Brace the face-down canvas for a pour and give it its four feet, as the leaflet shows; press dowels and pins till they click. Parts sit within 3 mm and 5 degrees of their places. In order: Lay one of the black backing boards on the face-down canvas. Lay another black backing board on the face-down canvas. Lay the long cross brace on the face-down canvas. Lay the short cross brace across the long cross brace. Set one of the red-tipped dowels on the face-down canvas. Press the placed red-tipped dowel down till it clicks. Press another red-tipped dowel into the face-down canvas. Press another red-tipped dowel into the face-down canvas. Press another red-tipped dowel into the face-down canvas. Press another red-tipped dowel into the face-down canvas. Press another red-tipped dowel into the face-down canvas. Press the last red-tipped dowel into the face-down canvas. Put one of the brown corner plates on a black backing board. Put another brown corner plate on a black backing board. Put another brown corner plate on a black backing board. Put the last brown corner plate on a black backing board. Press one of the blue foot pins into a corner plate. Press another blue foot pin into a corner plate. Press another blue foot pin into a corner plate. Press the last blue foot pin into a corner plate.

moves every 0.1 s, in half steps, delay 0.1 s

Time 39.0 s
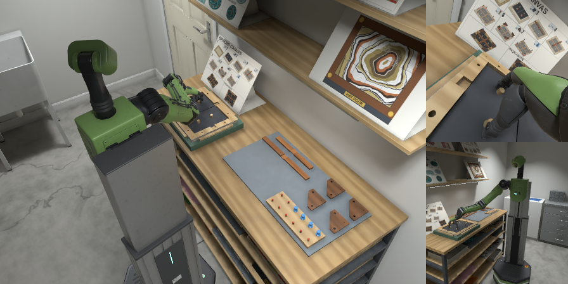C544 R454807648501600499585500552090t515494625i523598627m506602625r490543556e456755564

Rt500497499m500503500
hold
hold
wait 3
R500492498
R500486498500500498500i500503499
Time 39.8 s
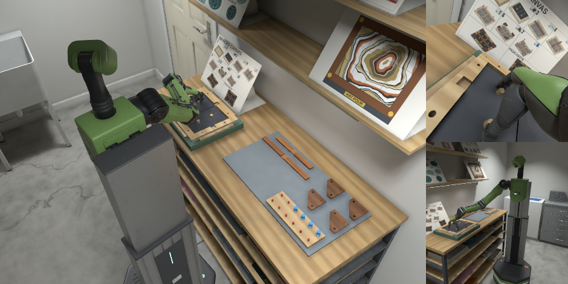C544 R453807648501600499585500552096t515491624i523600626m506605625r490543556e456755564

R500486500i500502499
R500488500t500499500i500504499m500501500r500499503
Rt500498500i501505499r500498506
Ri501506498r500498508
Rt500498500
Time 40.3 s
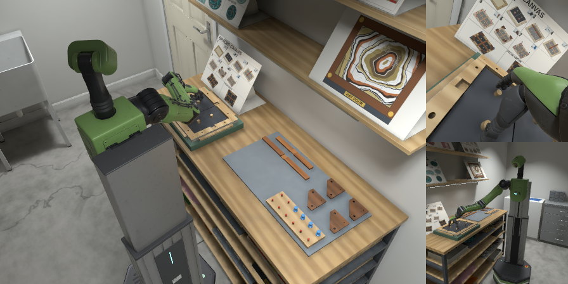C544 R453804648502600499585499552096t515489623i523603625m506606625r490541560e456755565

Rr500499504
Ri500501500
Rt500504502i500497501m500498500r500500502
R500492500t500513502i500486501m500489500
R500482500500500498500t500515501m500488500
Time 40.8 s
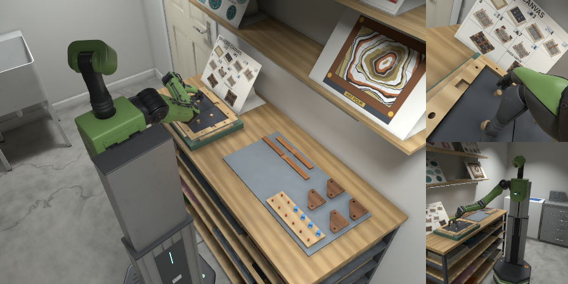C544 R454804648502600499585499552096t515490624i524603625m506605625r490540566e456754565

R496472502500498498500t500511500i500489500m500489500
R492468506500494498500t500509500i500490500m500488500
R480472520500486500500t500512500i500489500m500488500
R467480535500478504500t500513500i500490500m500488500
R459484541498472504500t500500499i500501500m500497500
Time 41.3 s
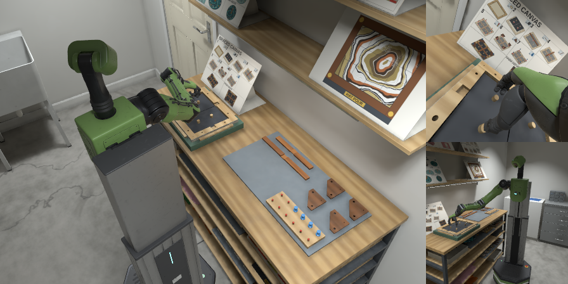C544 R452798650503600499582498557062t515508625i524584626m506586626r490540566e456753566

R457484543500470502500t500503500i500498500m500497500r500500499
R457484543502468502500t500503500i500496500m500495500r500499500
R459484541502470502500t500504500i500496500
R471486529502480502500t500500499i500499500m500499500r500500501
R488494512t500505499i500497499m500498499r500501499
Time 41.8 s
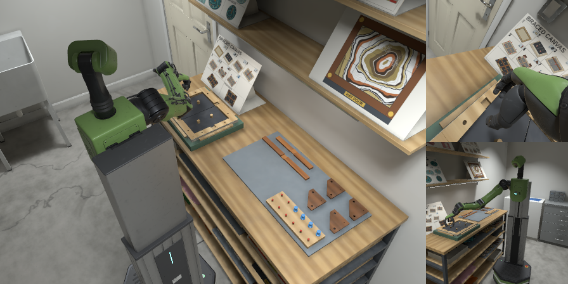C544 R440793662501600499563501577047t515516625i524578626m506577626r490540566e448749572

R498500502502498500500t500501500i500498500m500499500r500501500
Rt500505500i500497499m500496499r500500499
Rt500499500i500501500m501500500r500500501
Rt500499500i500501500m500501500 B495500494
B485500483
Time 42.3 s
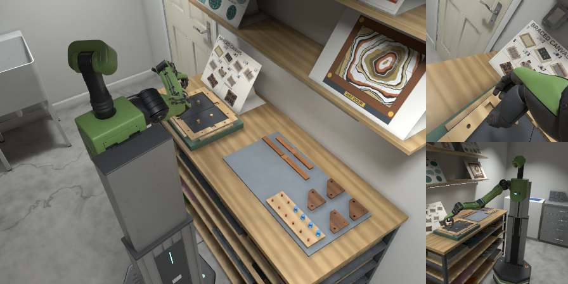C544 R439793663500600500561500580042t515518624i524576625m506575625r490540566e448749572

B473501468
R510494494 B461502454
B451503443
R505496493 B444503436
R499498496 B440504431
